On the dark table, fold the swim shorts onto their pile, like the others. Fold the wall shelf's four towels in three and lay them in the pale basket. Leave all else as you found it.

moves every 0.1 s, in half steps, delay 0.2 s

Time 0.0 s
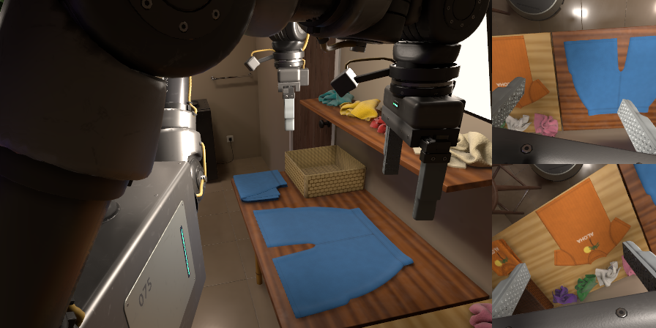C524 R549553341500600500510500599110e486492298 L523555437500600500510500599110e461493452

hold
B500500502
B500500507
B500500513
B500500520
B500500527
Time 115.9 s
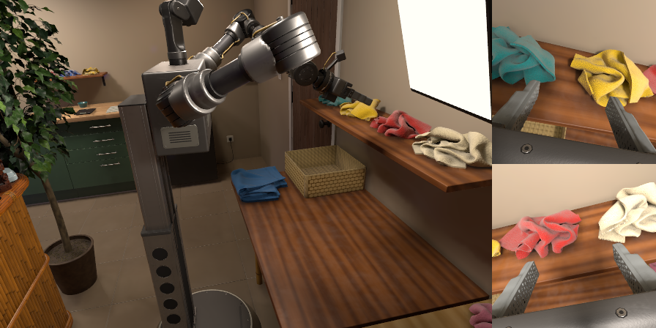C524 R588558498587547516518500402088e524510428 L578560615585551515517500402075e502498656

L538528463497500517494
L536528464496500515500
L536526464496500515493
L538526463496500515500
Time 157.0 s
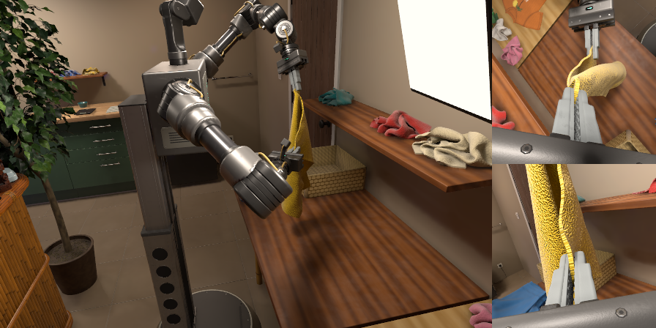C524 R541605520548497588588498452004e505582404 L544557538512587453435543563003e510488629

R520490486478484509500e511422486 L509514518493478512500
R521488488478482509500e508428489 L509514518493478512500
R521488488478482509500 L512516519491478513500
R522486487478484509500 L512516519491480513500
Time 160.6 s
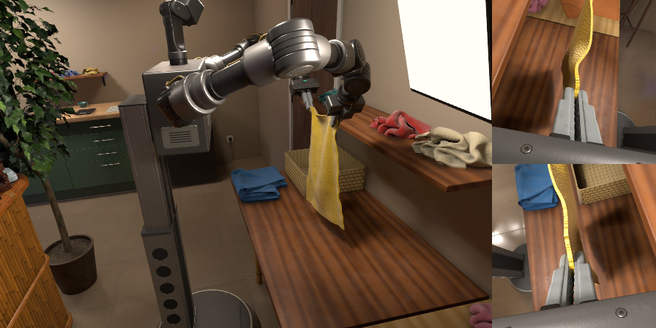C524 R570581509490579561599500517004e525513427 L560580564513571430402501483003e511523662

hold
hold
hold
hold
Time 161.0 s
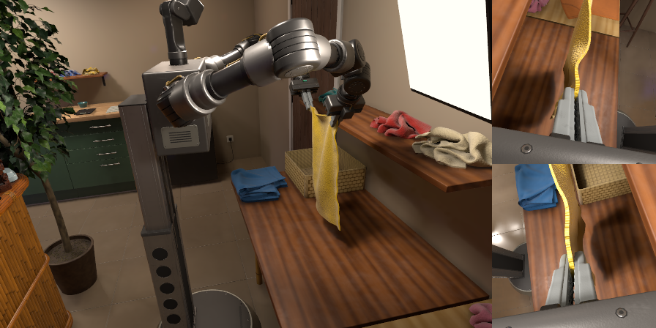C524 R570581509490579561599500517004e525513427 L560580564513571430402501483003e511523662

hold
hold
hold
hold
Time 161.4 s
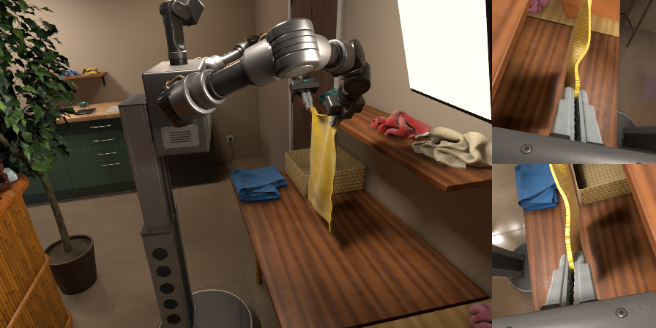C524 R570581510490579561599500517004e525513427 L560580564513571430402501483003e511523662

hold
hold
hold
hold
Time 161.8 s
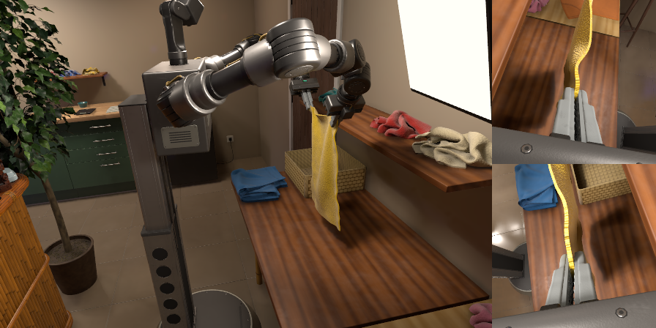C524 R570581509490579561599500517004e525513427 L560580564513571430402501483003e511523662

hold
hold
hold
hold
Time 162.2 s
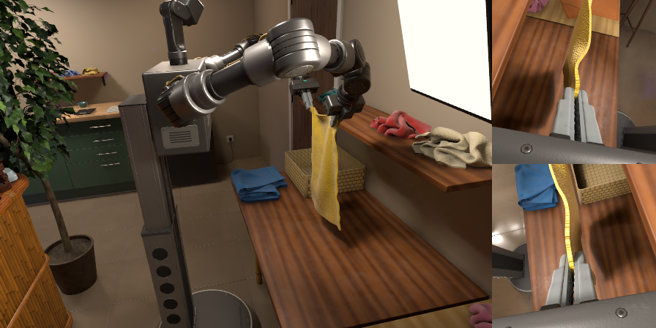C524 R570581509490579561599500517004e525513427 L560580564513571430402501483003e511523662

hold
hold
hold
hold
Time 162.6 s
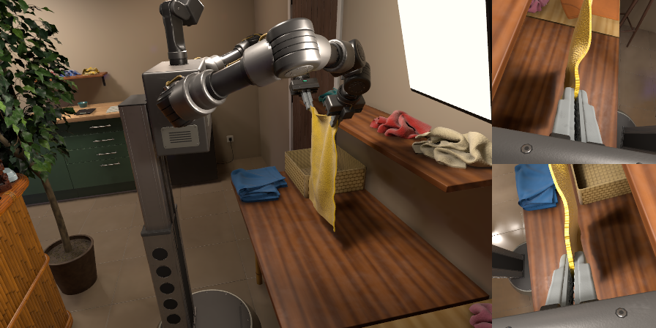C524 R570581509490579561599500517004e525513427 L560580564513571430402501483003e511523662

hold
hold
hold
hold
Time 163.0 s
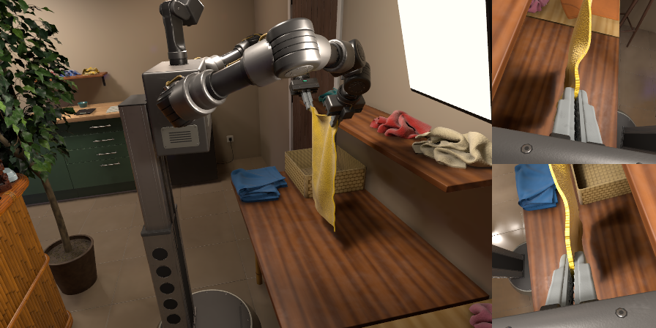C524 R570581509490579561599500517004e525513427 L560580564513571430402501483003e511523662

hold
hold
hold
hold
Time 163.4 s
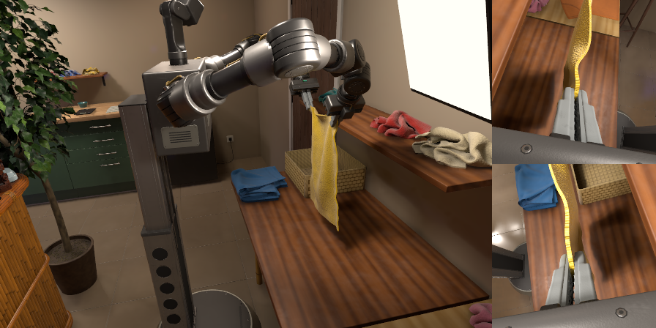C524 R570581509490579561599500517004e525513427 L560580564513571430402501483003e511523662

hold
hold
hold
hold
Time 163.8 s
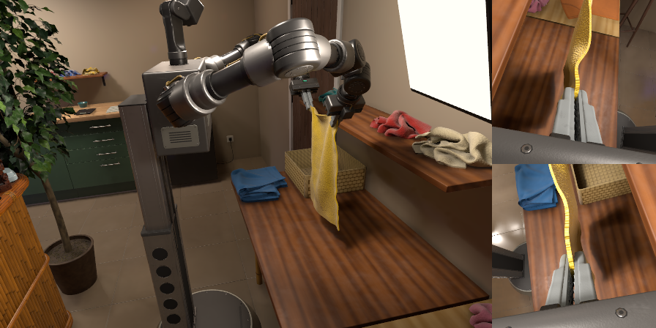C524 R570581509490579561599500517004e525513427 L560580564513571430402501483003e511523662

hold
hold
hold
hold
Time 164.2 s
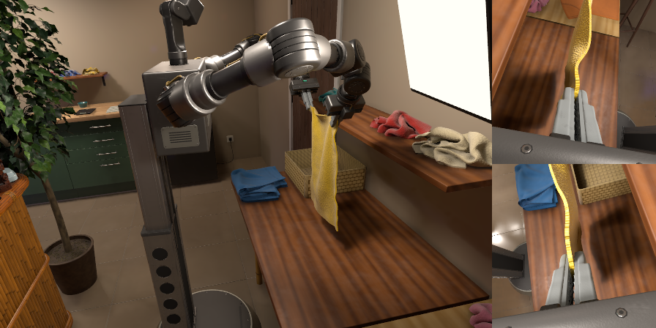C524 R570581509490579561599500517004e525513427 L560580564513571430402501483003e511523662

hold
hold
hold
hold
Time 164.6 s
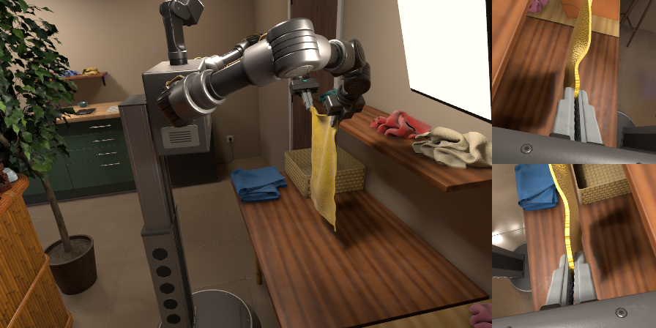C524 R570581509490579561599500517004e525513427 L560580564513571430402501483003e511523662

R531500505 L531500505
R563502511 L562502512
R576508514 L577508515
R572514514 L572512515
R554514509 L555514511
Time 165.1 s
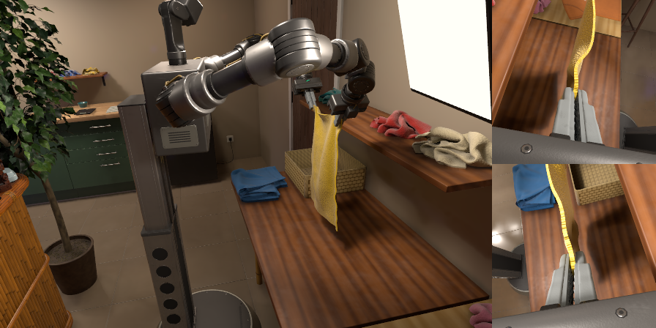C524 R575581510490579561599500517004e527513431 L565580565513571430401501483003e513524660

R537512506 L537512506
R517512503 L517514503
R504518500 L503516501
R495526498 L493526499e501508502
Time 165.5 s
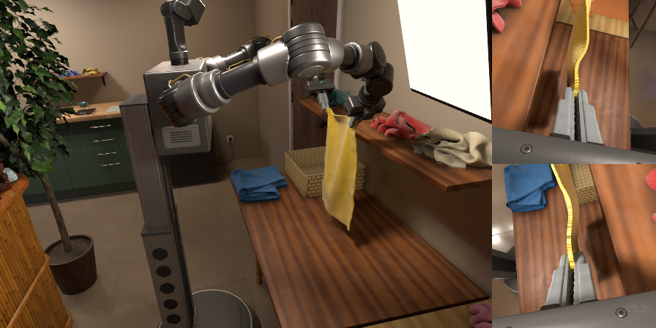C524 R587584512489579560598500517004e533515441 L578583567512571430401500483003e517526655

R487534497 L487534497
R479540497 L480540496
R473544495 L473544495
R471542495 L471542495
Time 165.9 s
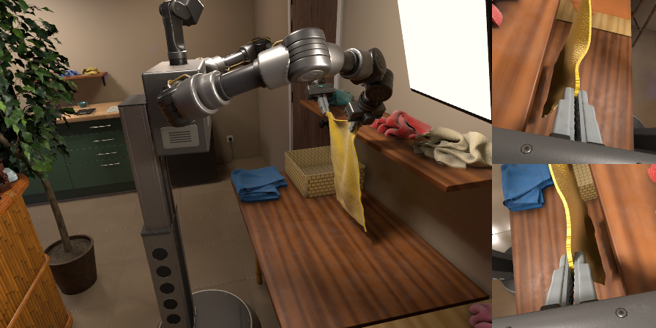C524 R587589512490579561599500517004e534518440 L577588567513571431401501483003e518527655

R471540495502500499500e493512477 L469542495
R468540494501500497500e492514475 L469540495501500497500
R467540492500500496500 L466540495
R463540494502500495500 L463540494500500496500
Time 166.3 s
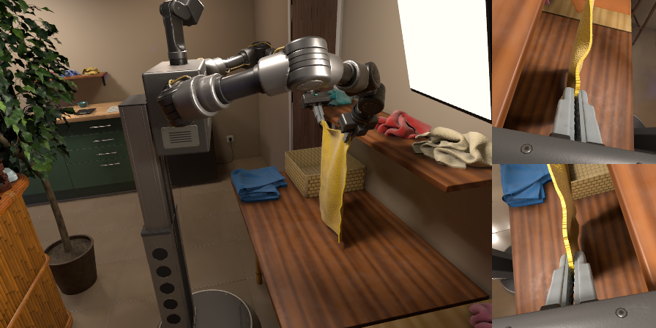C524 R581597511490579561599500517004e533522436 L572596566513571431402501483003e517533658

R461540493 L461542493500500496500
R456542493501500497500 L458542492500500496500
R455542491500500496500 L456540493
R454540492 L454542494501500497500
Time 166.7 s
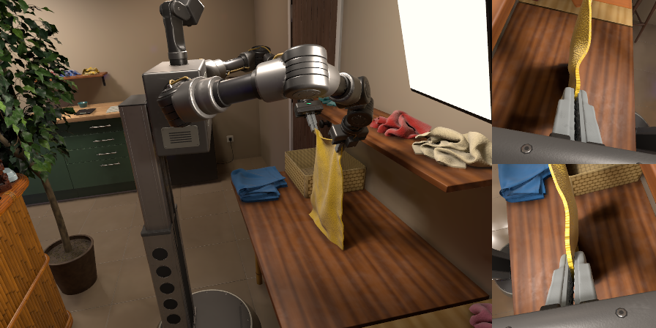C524 R574605510492579561599496517004e531526429 L565605565515571431402504483003e516538660

R454540492500498496500e487536464 L454540492502500495500
R454542492502498495500e487536469 L454540492
R455542491e486532471 L454540492500500496500e499524507
R455540491501500497500 L456542493
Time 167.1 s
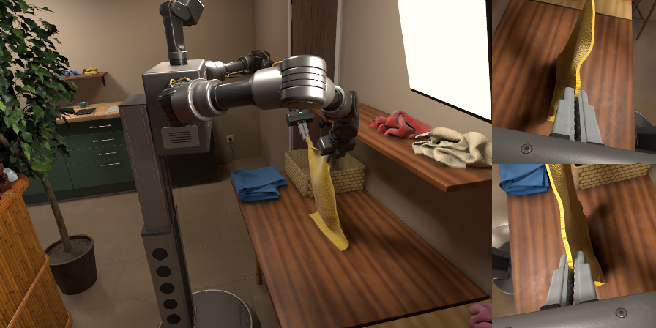C524 R565614509494579561598494517004e529531423 L556613563517571431402506483003e515543663

R458540492 L456540493
R459540494 L456542493
R456542493 L456542493
R456542493 L456542493
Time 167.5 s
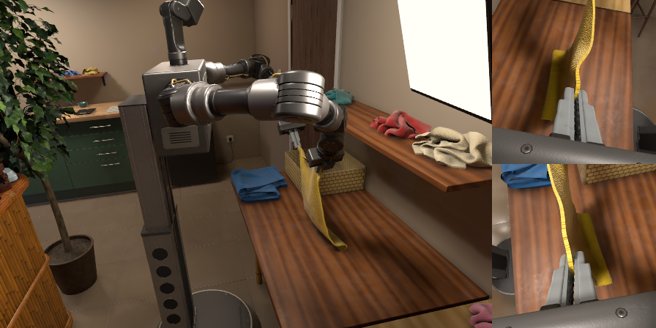C524 R556622507496578562598491517004e526537418 L547621562518571431402508483003e514548664

R455542491 L456542493
R455540491e484546477 L456540493
R454542494e488544479 L456540493
R456542493 L455540491
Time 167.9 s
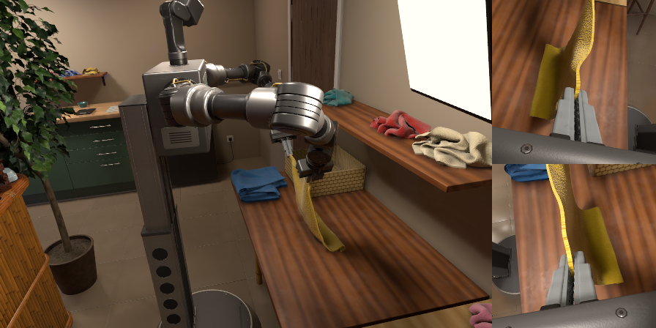C524 R548631505496578562598491517004e524543415 L538630560518570431402508483003e513556664

R458540492 L456542493
R458540492 L457542494
R458540492 L459540494
R459538494e484538486 L461538493e493538495
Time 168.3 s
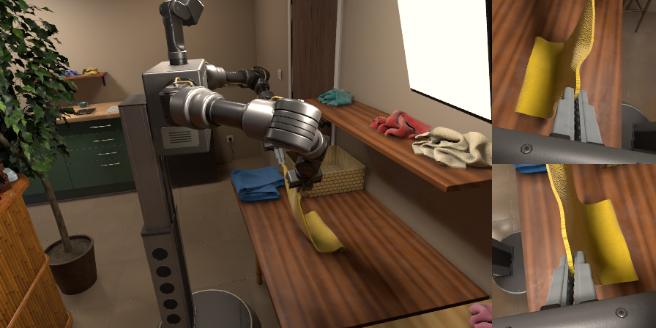C524 R539639504496578562598491517004e522550412 L529638559518571431402508483003e512564664

R459536494e481542485 L461536493e493536495
R462536492501500502500e483538488 L461536493
R462536492499500503500e486530489 L461536493499498503500
R463536494499500503500e488530495 L463536494
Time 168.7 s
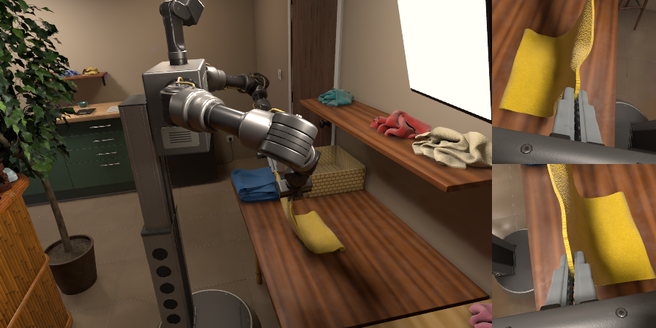C524 R531647503496578562598491517004e519558409 L521646557518570431402508483003e510572664

R462536494499500503500e491524495 L464536495499500503500
R463534494500500504500e491522495 L464534495500500504500
R465532493500500504500 L463532494
R465532493 L465532493499500503500
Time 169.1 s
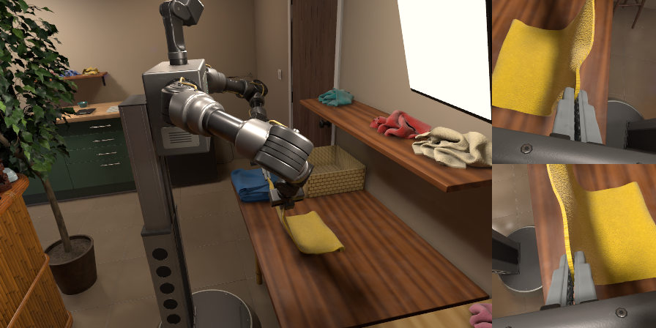C524 R524654501495579562598493517004e516564408 L514653556517571431402507483003e508580663

R469530495499500503500 L468530494499500503500
R479520497 L479520497
hold
hold
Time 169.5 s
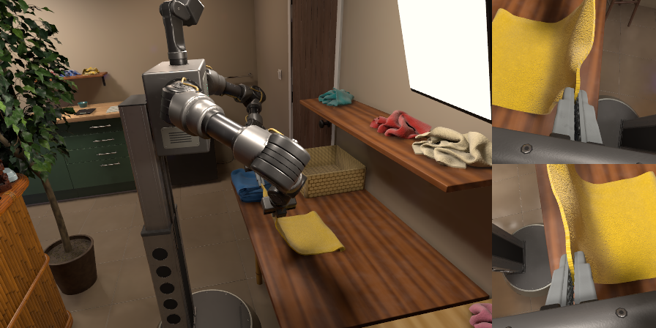C524 R517660500493579561598496517004e514568407 L507660555515571431402504483003e505587662

hold
hold
hold
R499498498 L499498498
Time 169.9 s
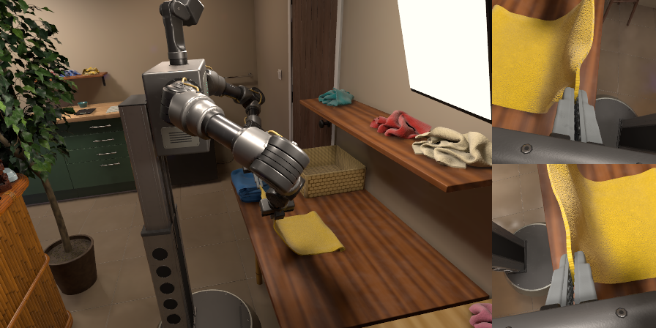C524 R516662500492579561598496517004e514569407 L506661555515571431402504483003e504588662

R498498496 L501498497
hold
hold
hold
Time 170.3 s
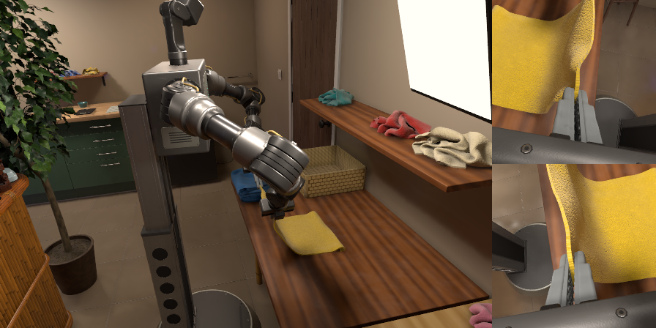C524 R516661499492579561598496517004e514569407 L506661554515571431402504483003e504588662

hold
R498496501 L497498499
R490486498 L490488498499500503500
R483474497499500503500 L481474498
R478468495 L479466497
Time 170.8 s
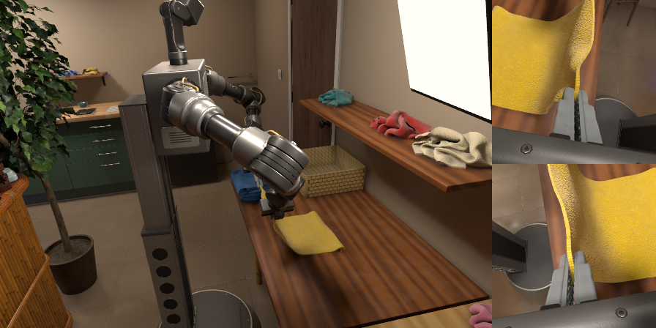C524 R515661499492579561598496517004e514569407 L506660554515571431402504483003e504588662

R479466497499500503500 L476466496501500502500
R480464496499500503500 L480466496500500504500
R486464498 L485464496
R488464499500500504500 L490464498499500503500
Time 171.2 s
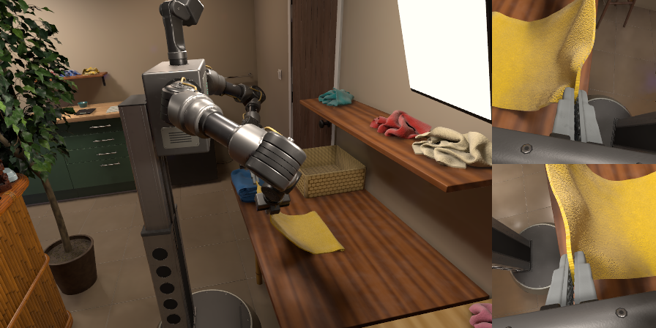C524 R511655498491579561599498517004e512566404 L501654554514571431402502483003e505586663

R493464499 L493464499e517472498
R496464500 L496464500
R500464500e500472496 L497464499
R500462500 L500462500
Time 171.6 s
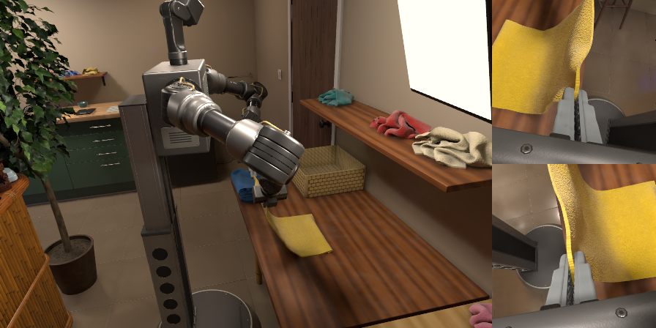C524 R509648498490579561599500517004e511562402 L500647553513571430402501483003e508581662

R500462500 L500462500
R498462501 L500462500
R500460500 L499462498
R500466500 L500466500
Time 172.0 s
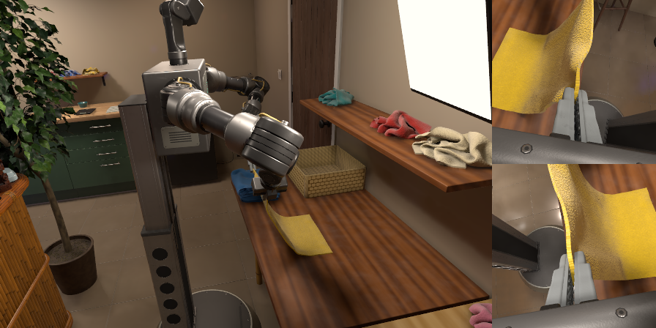C524 R509640498490579561599500517004e510557401 L500639553513571430401501483003e511575662

R500470500 L497470495499500503500e535440476
R498476501 L500476496e560396446
R500484500 L504486500e550406448
L508494503e521452474
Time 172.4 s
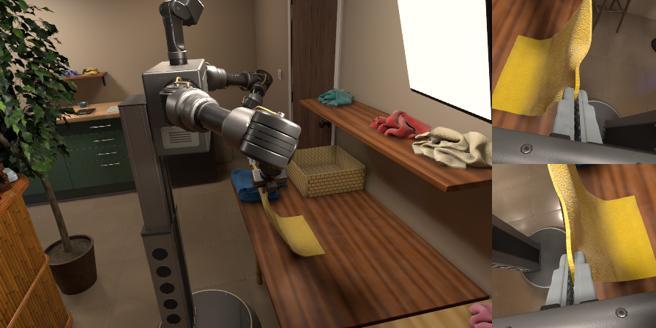C524 R509633498490579561599500517004e509552400 L499633553512570430401500483003e515567660

R500498500 Le503490496
hold
hold
hold
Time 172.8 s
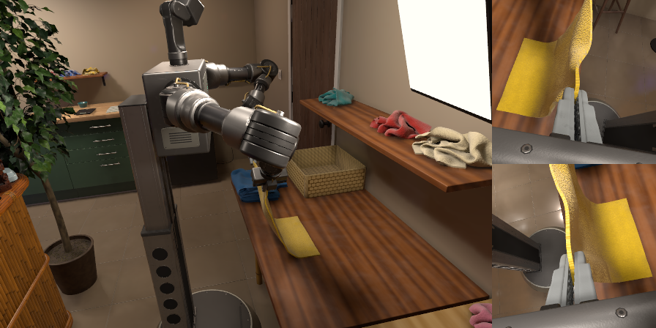C524 R509632498490579561599500517004e509551400 L500631553512571430401500483003e521554653

hold
hold
hold
hold
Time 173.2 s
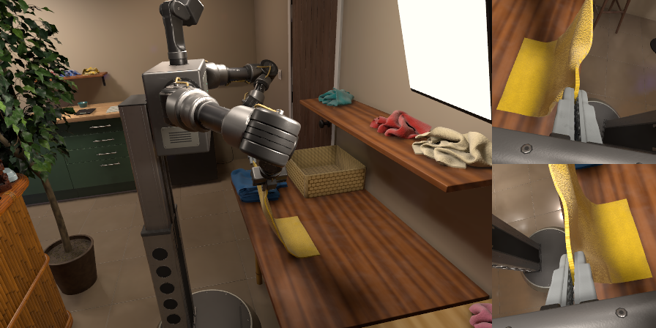C524 R509632498490579561599500517004e509551400 L500632553512571430401500483003e521554653

hold
hold
hold
hold
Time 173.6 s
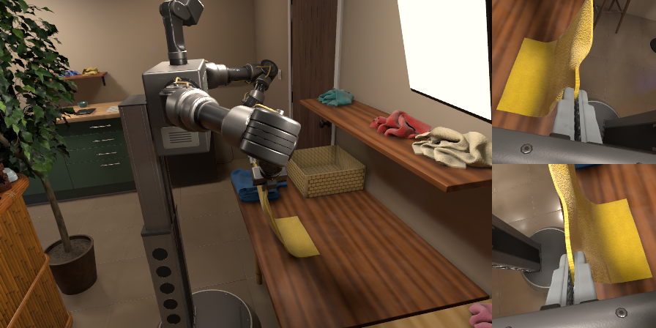C524 R509632498490579561599500517004e509551400 L500632553512571430401500483003e521554653

hold
R500502500 L500504500
R500514500e501512502 L498516501e501516497
R500530500e501528502 L500532500e502530499
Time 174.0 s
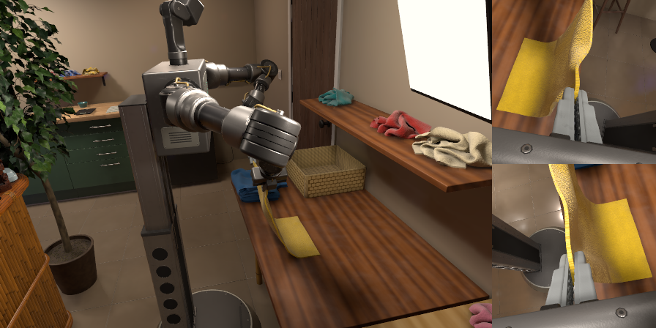C524 R509632498490579561599500517004e509551400 L500632553512571430401500483003e521554653

R500538500e500538500 L500538500e502538499
R500532500e500532500 L502530499e500530500
R500518500 L500516500e499518498
Le499506503
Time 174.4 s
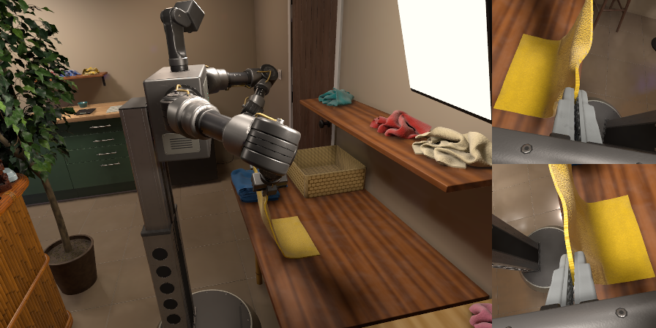C524 R509638498490579561599500517004e509556400 L500638553512571430401499483003e521560653

L498502501
hold
hold
hold
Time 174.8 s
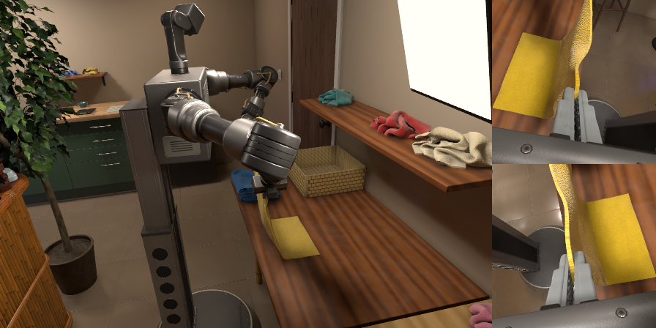C524 R509639498490579561599500517004e509558400 L500639553512571430401500483003e521562653

hold
B507500500
B520500500
L505500502500500500500 B531500500
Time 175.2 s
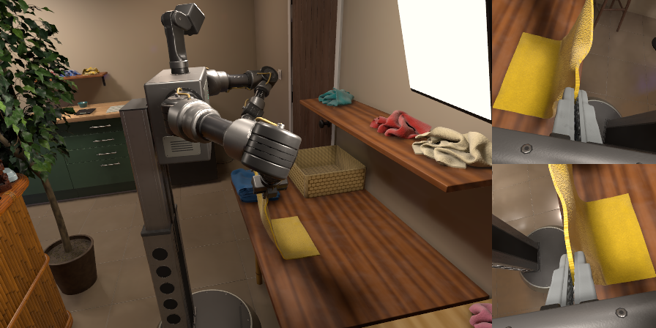C524 R510639498490579561599500517004e509558400 L500639553512571430401500483003e521562653

R512504501 B532500500
L512504501 B521500500
hold
hold
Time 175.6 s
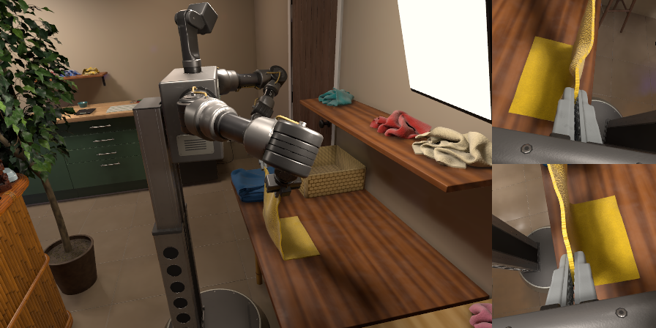C524 R523640499489579561599500517004e520558400 L514639554512571430401499483003e532562654

hold
hold
hold
hold
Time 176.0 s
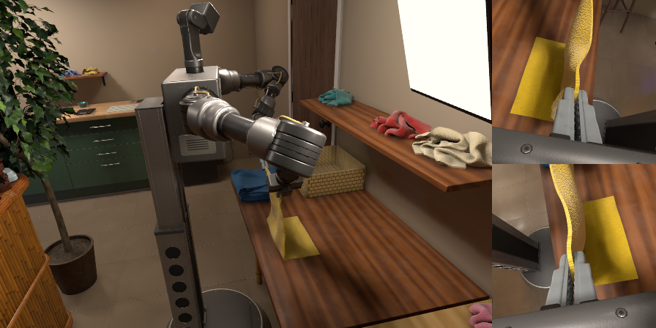C524 R520639499490579561599499517004e522558400 L511639554512571430401500483003e534563654

hold
hold
hold
hold
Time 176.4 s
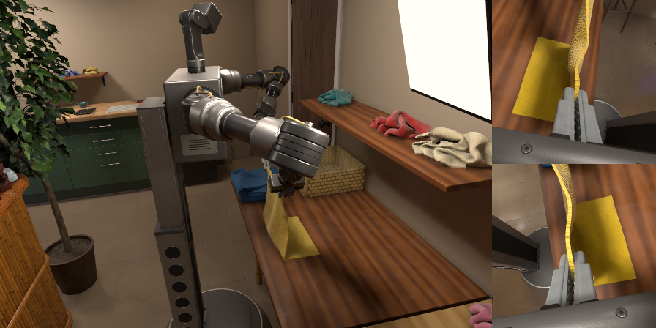C524 R524640499489579561599501517004e522558401 L514640554512571430401499483003e534562654

hold
hold
R518514500498500505500 L517514503498500505500e492508511
R525526497498500510500 L523524502498500510500e488514517
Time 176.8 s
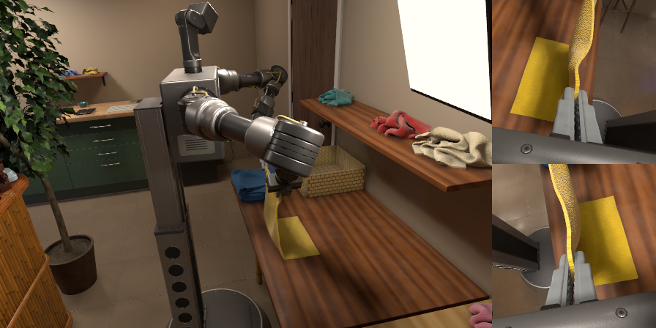C524 R522639499490579561599500517004e522558401 L512639554512571430401500483003e534562654

R530532497497500513500 L526532503497500513500e484524521
R532532497497500513500 L529532504498500514500e483528520
R532534497497500513500 L531534505498500514500e482532518
R534536497498500514500 L533534504498498514500e484532517
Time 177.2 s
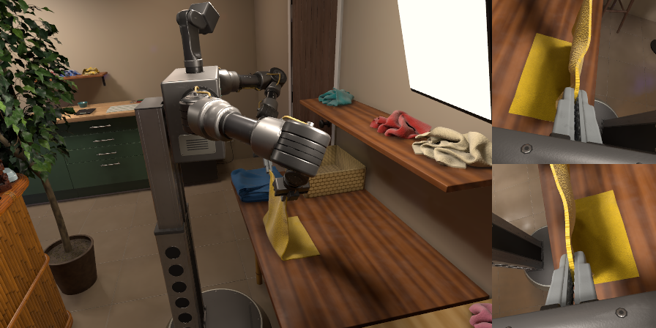C524 R527644498484579560598507517004e525559403 L517644554507570429402493483003e532565657

R535536498498500514500 L533534504497498513500e484534512
R534534501497500513500 L531532505499500512500e487532509
R532534502498500510500 L531534505498500510500
R534534501499500507500 L533536504500500509500
